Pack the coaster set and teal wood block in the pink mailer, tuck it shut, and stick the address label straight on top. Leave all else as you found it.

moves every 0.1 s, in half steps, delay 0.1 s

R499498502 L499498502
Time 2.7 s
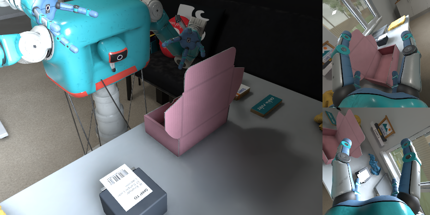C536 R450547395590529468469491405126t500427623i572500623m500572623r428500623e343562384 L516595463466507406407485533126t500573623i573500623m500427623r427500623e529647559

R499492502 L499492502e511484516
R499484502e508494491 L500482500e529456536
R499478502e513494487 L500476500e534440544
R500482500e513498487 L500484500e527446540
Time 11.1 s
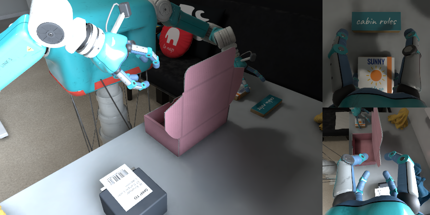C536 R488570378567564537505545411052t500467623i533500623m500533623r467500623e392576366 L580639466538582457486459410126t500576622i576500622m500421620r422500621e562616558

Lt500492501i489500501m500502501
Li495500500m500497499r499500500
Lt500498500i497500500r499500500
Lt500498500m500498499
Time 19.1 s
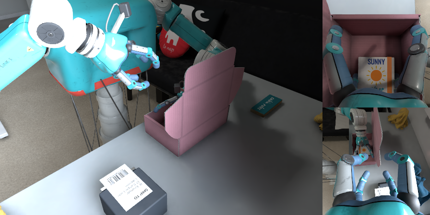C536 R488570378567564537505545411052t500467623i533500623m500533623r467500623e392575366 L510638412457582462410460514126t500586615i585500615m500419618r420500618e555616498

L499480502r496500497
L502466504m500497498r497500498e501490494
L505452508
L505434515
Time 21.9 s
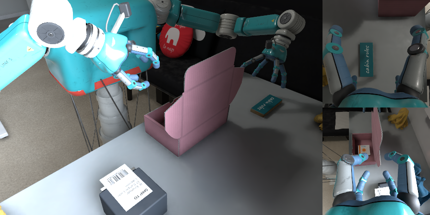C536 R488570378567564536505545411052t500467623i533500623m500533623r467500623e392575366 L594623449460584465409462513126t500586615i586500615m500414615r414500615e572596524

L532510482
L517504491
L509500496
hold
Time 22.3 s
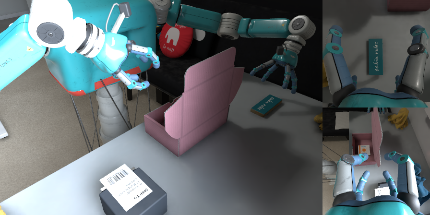C536 R488570378567564537505545411052t500467623i533500623m500533623r467500623e392575366 L599625447460585465408462513126t500586615i586500615m500414615r414500615e572594518

hold
hold
L497500501t500492506i491500506m500507506r509500506
L497504498t500488508i487500508m500511508r512500508
L494512494t500488507i487500507m500512507r513500507
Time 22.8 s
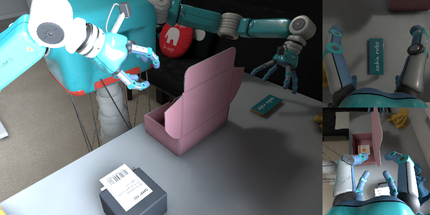C536 R488570378567564537505545411052t500467623i533500623m500533623r467500623e392575366 L599625446461585464408463513126t500585616i585500616m500415615r415500616e572594517

L492518493t500489504i487500504m500516505r514500504
L491522492t500491502i487500502m500516502r514500502
L491522492i488500501r512500501
L491522492500498500500t500497500i495500500m500505500r505500500
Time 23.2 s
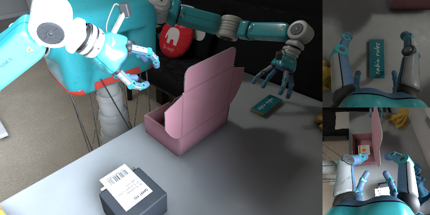C536 R488570378567564537505545411052t500467623i533500623m500533623r467500623e392575366 L598629445460585464408463513124t500570623i568500623m500432623r432500623e571596517

L491522492t500497500i496500500m500503500r504500500
L491522492t500496500i501500500m500501500r501500500
L492522493t500496501i490500501m500512501r511500501
L494522494t500499500i499500500m500501500r501500500
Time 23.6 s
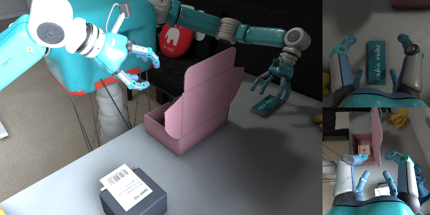C536 R488570378567564537505545411052t500467623i533500623m500533623r467500623e392575366 L596634443461585464408462512113t500565624i562500624m500438623r439500623e570599517

L494520494t500496501i494500501m500506501r506500501
L493518496t500486500i483500500m500516500r516500500
L493516496t500498499i503500499m500497499r497500499
L497512498m500493499
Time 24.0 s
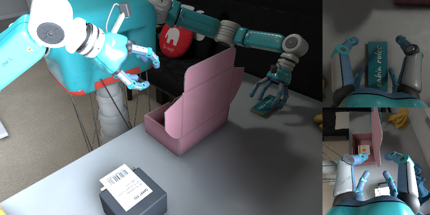C536 R488570378567564537505545411052t500467623i533500623m500533623r467500623e392575366 L595639441461585464408462512100t500559625i555500624m500446624r446500624e569601516

L498506499
hold
Lr496500500
Lm500495499r496500500
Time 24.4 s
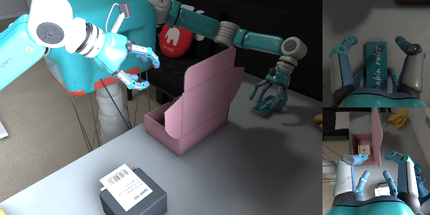C536 R488570378567564537505545411052t500467623i533500623m500533623r467500623e392575366 L595641441461585464408463512105t500560623i560500623m500442624r442500623e569602515

Lr496500500
Lt500493500i496500500m500502500r503500500
L498502503t500486500i488500500m500511500r511500500
Li488500500m500512500
L499502502500498500500i488500500m500512500r511500500
Lt500496500i488500500m500512500r511500500e498508496
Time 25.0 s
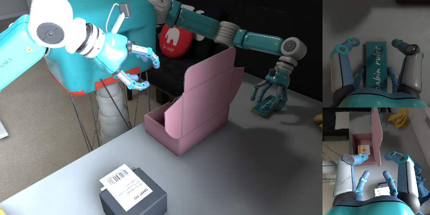C536 R488570378567564537505545411052t500467623i533500623m500533623r467500623e392575366 L594642441461585464408463512088t500549623i552500623m500448623r449500623e569602516

L499496502500500500500i488500500m500512500r511500500
L499498502t500496500i489500500m500499500r499500500
Lt500494500i495500500m500498500
Lt500490500i496500500
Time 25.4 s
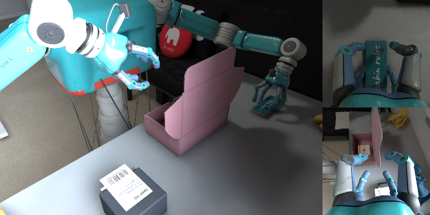C536 R488570378567564537505545411052t500467623i533500623m500533623r467500623e392575366 L595642441461585464408463512078t500545623i539500623m500454623r454500624e569603515

Lt500496500i493500499m500511499r510500499
L499500502t500490498i481500495m500523496r523500496
Lt500484495i471500489m500535491r535500491
Lt500482494i474500488m500536489r536500489
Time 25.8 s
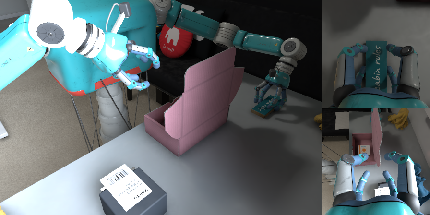C536 R488570378567564537505545411052t500467623i533500623m500533623r467500623e392575366 L595642441461585464408463512069t500537623i531500622m500455623r455500623e569603515

Lt500489496i484500492m500534489r535500489
Lt500510504i522500508m500509500r510500500
Lm500511500r511500500
L499494502m500512500r513500500
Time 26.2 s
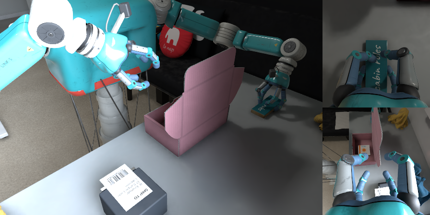C536 R488570378567564537505545411052t500467623i533500623m500533623r467500623e392575366 L595642441461585464408463512053t500523619i510500614m500456623r456500623e569603515

L499490502m500515499r516500499
L497480501m500517498r518500498
L491466504m500519497r520500497
L482456510m500521497r521500497
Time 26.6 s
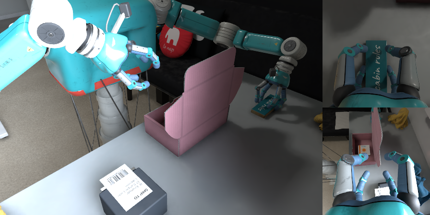C536 R488570378567564537505545411052t500467623i533500623m500533623r467500623e392575366 L594641441461585464408463512066t500535623i534500623m500455624r455500624e569602515

L461452518m500522496r523500496
L439452528m500524496r524500495
L422454537500502500500m500526495r526500494
L412458541m500527494r527500494
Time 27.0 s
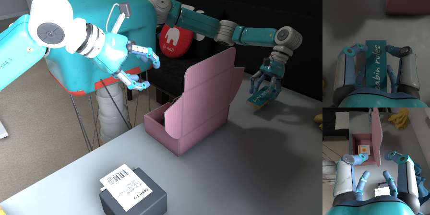C536 R488570377567564537505546411052t500467623i533500623m500533623r467500623e392575366 L586632444461585464408463512066t500535623i535500623m500456624r456500624e570603524

L408458540m500529493r529500493
L406458539m500530493r530500492e496508549
L407460530500502500500m500532492r531500491e495508535
L409466520m500533491r533500490
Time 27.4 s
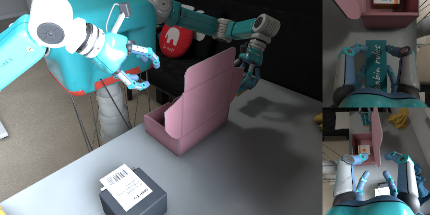C536 R488570378567564537505546411052t500467623i533500623m500533623r467500623e392575366 L567624453461585464408463512065t500535623i535500623m500456624r456500624e570605537

L414474492m500534490r534500490
L419484463m500536489r535500489
L422492439m500537488r536500488
L422496427m500538487r537500487
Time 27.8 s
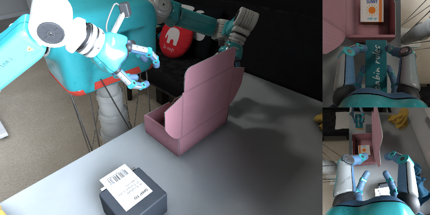C536 R488570378567564537505545411052t500467623i533500623m500533623r467500623e392575366 L549619452461585465408463513065t500535623i535500623m500456624r457500624e570606536

L423496423m500540486r539500486
L423498423500500500500m500541485r540500485
L424498424m500542484r541500484e475508406
L424498424m500543484
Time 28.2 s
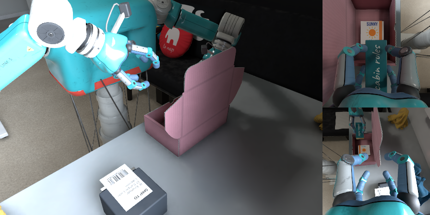C536 R488570378567564537505545411052t500467623i533500623m500533623r467500623e392575366 L532619436460585465408463513065t500535623i535500623m500456624r457500624e568607518

L428498426m500544483r542500484
L433498434r543500483
L450496451
L469496470
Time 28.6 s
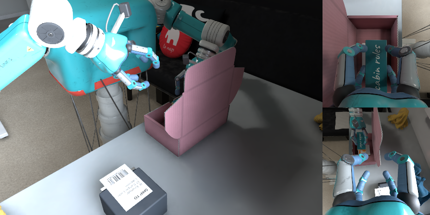C536 R488570378567564537505545411052t500467623i533500623m500533623r467500623e392575366 L517619421460585465408463513065t500535623i535500623m500456624r457500624e561607499

L485496486
L491498495
hold
hold
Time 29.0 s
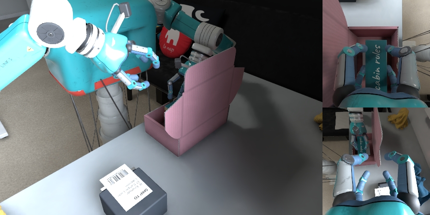C536 R488570378567564537505545411052t500467623i533500623m500533623r467500623e392575366 L512619416460585465408463513065t500535623i535500623m500456624r457500624e558606495

hold
L503506499
L505518496
L506534494
L503548495
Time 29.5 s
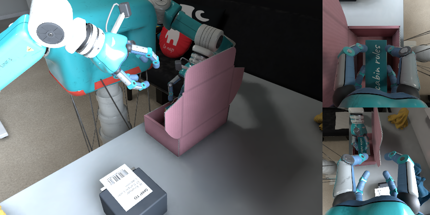C536 R488570378567564537505545411052t500467623i533500623m500533623r467500623e392575366 L513621416460585465408463513065t500535623i535500623m500456624r457500624e558607495

L501552498
L500546500
L499536502
L499526502
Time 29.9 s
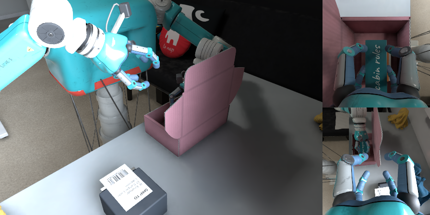C536 R488570378567564537505545411052t500467623i533500623m500533623r467500623e392575366 L513632415460585465408463513065t500535623i535500623m500456624r457500624e557612497

L499516502e493514503
L499508502e493512500
hold
hold
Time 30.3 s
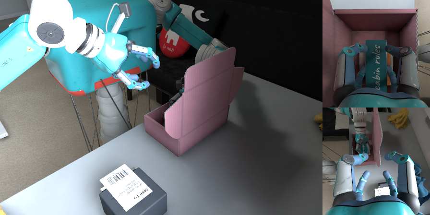C536 R488570378567564537505545411052t500467623i533500623m500533623r467500623e392575366 L513636415460585464408463513065t500535623i535500623m500457624r457500624e556615498

L499500502t500507500i507500500m500538486r538500486
Lt500515500i515500500m500531490r531500490
L499498502t500522500i522500500m500523495r522500495
Lm500520496r520500496
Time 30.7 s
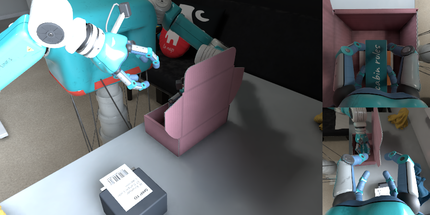C536 R488570378567564537505545411052t500467623i533500623m500533623r467500623e392575366 L513636415461585465408463513074t500544624i543500623m500456624r457500624e556615498

Lm500518497r517500497
Lm500516498r515500498
L499496502m500513499r513500499
Lm500511499r510500499
Li501500500m500508500r508500500
Lm500506500r505500500
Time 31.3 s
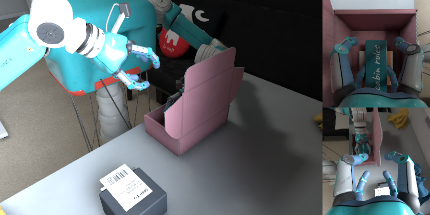C536 R488570378567564537505545411052t500467623i533500623m500533623r467500623e392575366 L513636415460585465408463513090t500558623i557500623m500455624r455500624e556615498

Lm500504500r503500500
Lm500502500r501500500
Lm500499500r499500500
Lm500497500r497500500
Lm500495500r495500500
Lm500494500r493500500
Lm500492500r491500499
Lm500491499r490500499
Lm500490499r490500499
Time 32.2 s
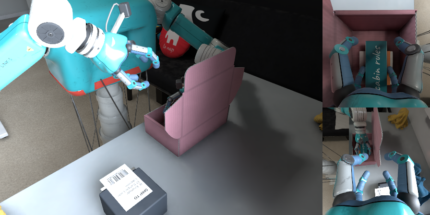C536 R488570378567564537505545411052t500467623i533500623m500533623r467500623e392575366 L513635415460585465408463513094t500558623i557500623m500450624r450500624e556615498

Lm500490499r490500499
Lm500490499r490500499
Lr490500499
L501498503m500491498r491500498
L501492503r491500498
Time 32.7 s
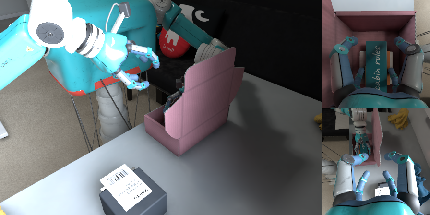C536 R488570378567564537505545411052t500467623i533500623m500533623r467500623e392575366 L513635415461585465408463513100t500558623i557500623m500444624r444500623e556615498

L502480504m500493498
L503462507m500498500r499500500
L508444514m500503501r504500501
L517428526m500505501r505500501
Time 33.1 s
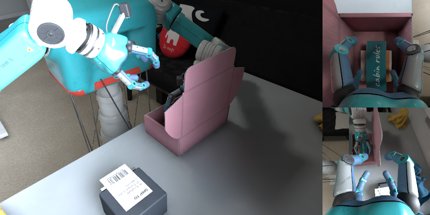C536 R488570378567564537505545411052t500467623i533500623m500533623r467500623e392575366 L514631415461585465408463513108t500558623i557500623m500437622r437500622e557613498

L524420538m500505501r505500501
L529420545
L529430545
L521450536
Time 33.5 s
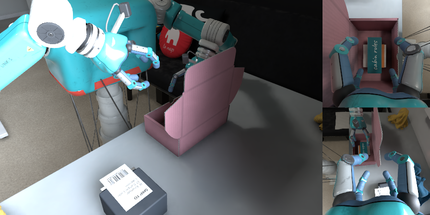C536 R488570378567564537505545411052t500467623i533500623m500533623r467500623e392575366 L519616422461585465408463513103t500558623i557500623m500441623r442500623e562605501

L513470522
L505484510
L501492505
hold
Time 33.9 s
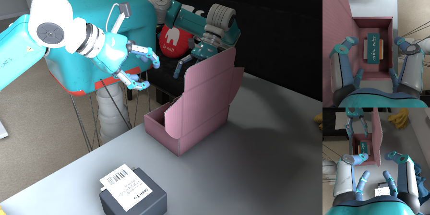C536 R488570378567564537505545411052t500467623i533500623m500533623r467500623e392575366 L522609427461585465408463513102t500558623i557500623m500442623r442500623e565601504

hold
R509498505 L508484507497500501500i498500500m500502500r503500500
R522500511 L517468515496498502500t500491500i490500500m500511500r511500500
R540502519499500502500 L531448526491496504500t500490500i488500500m500512500r512500500e511488521
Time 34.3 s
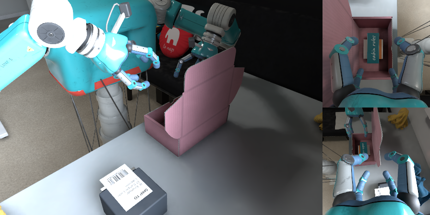C536 R488570378567564537505546411052t500467623i533500623m500533623r467500623e393575366 L523607428460585464408462513102t500558623i557500623m500442623r443500623e566601505

R554502526 L541430532488496504500t500490500i488500500m500512500r512500500
R562504528 L548418536487496506500t500493500i490500500m500510500r505500500
R561504527 L552414538487496506500i495500500m500505500r505500500
R545504522 L551412540485496505500t500495500i496500500m500504500r504500500
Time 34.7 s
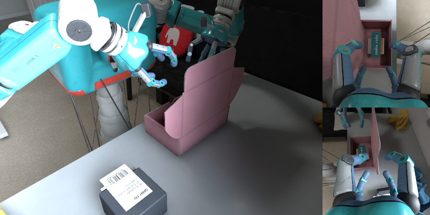C536 R499572382567565537505545411052t500467623i533500623m500533623r467500623e402575367 L532594434458580457409460513079t500547623i545500623m500455623r455500623e569597511

R528500515 L550414537485494505500t500505500r502500500
R512498507 L550426518487494506500t500496499i488500498m500513498r513500498
L551444493487496506500t500496500i499500500m500501500r502500500
L549468462484496507500t500490498i490500498m500510498r510500498
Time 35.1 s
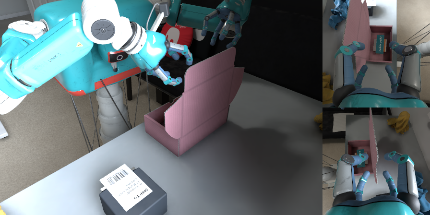C536 R507573385567565537505545411052t500467623i533500623m500533623r467500623e409574369 L543577440457573447410458514073t500546624i540500623m500460623r459500623e572590517

L544486442487494506500t500498500i505500501m500495501r496500501
L531496449491496504500
L519498465493498503500i506500501
L509498482
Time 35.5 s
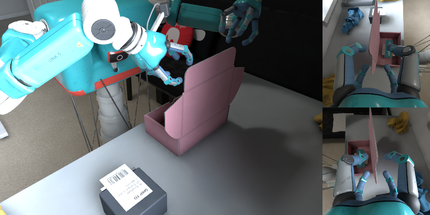C536 R507573385567565537505545411052t500467623i533500623m500533623r467500623e409574369 L552572430455566440412455515064t500540623i538500623m500462623r462500623e571589512

L502498492498498499500
hold
hold
hold
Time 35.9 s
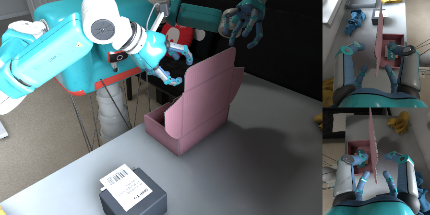C536 R506573385567565537505545411052t500467623i533500623m500533623r467500623e409574369 L554572427456565438412455515068t500541623i541500623m500460623r460500623e571589511

R502500504t500504500i496500500m500496500r504500500 L497500498t500496500i496500500m500504500r504500500
R508504507t500505500i495500500m500495500r505500500 L494504494t500495500i495500500m500505500r505500500
R514510508t500505500 L492510490t500495500i495500500m500505500r505500500
R515512509t500505500i495500500m500495500r505500500 L488512488t500495500i495500500m500505500r505500500
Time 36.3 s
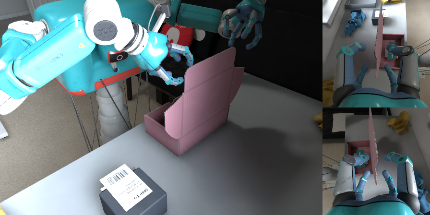C536 R508574386567565536505545411045t500471623i530500623m500530623r470500623e409575369 L553573426456565438412455515061t500537623i538500623m500463623r463500623e571589510

R516514512t500505500i495500500m500495500r505500500 L488514486t500495500i495500500m500506500r505500500
R516514512t500505500 L488514486499498502500t500495500i495500500m500506500r505500500
R516514512t500505500i495500500m500495500r505500500 L488514486t500495500i494500500m500506500r505500500
R516514512t500505500i495500500m500495500r505500500 L489512487t500495500i494500500m500506500r505500500e493516489
